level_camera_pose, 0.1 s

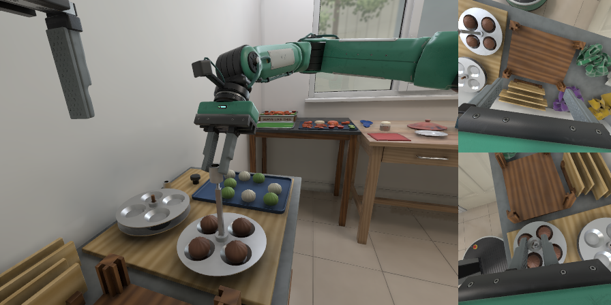R -32 142 360, -25 82 -51, -90 0 44, 24. L -156 12 145, 0 100 0, -27 0 -96, 110. Base. Camera 1164, -2 31 95, 100 5 0
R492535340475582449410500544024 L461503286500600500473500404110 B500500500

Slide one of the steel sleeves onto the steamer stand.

R492539340475582449410500544000
